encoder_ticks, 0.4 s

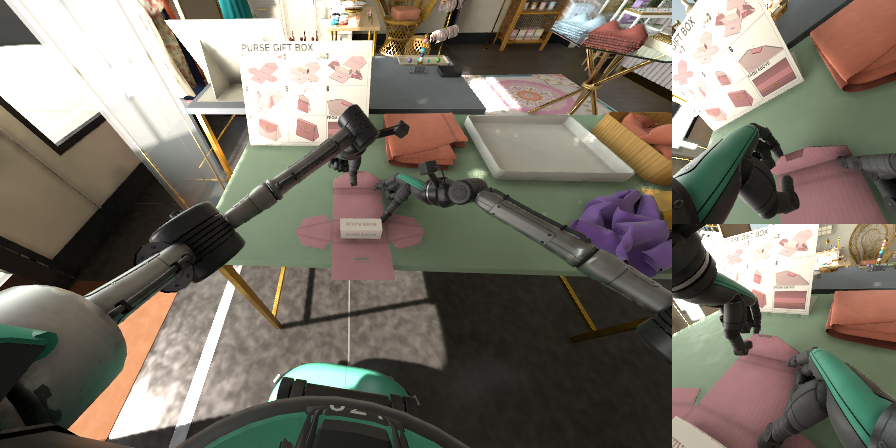R joints 57 42 -65 87 80 -32 33, 576 -46 811, -13 67 -73, 98 18 -1, 73, tips 15 -13 123, 16 105 124, 6 44 74, -10 41 66, -21 39 60. L joints 62 9 -52 73 15 -90 64, 627 45 843, -6 -2 -100, -93 -37 6, 16, tips 17 -24 106, 17 -66 107, 6 -44 74, -10 -40 66, -21 -39 59. Torso joints 227. Base. Camera 140 10 1269, 60 9 -79, 13 -99 -2
2691,2521,1308,3034,2963,1687,2418,73,15,-13,123,16,105,124,6,44,74,-10,41,66,-21,39,60,2756,2146,1459,2877,2215,1022,2774,16,17,-24,106,17,-66,107,6,-44,74,-10,-40,66,-21,-39,59,227,0,0,2048

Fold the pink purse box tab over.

2687,2514,1304,3023,2954,1694,2422,58,10,-2,125,12,111,121,6,44,74,-10,41,66,-21,39,60,2747,2155,1455,2902,2206,1014,2782,17,17,-24,107,17,-67,107,6,-44,74,-10,-40,66,-21,-39,59,226,0,0,2048
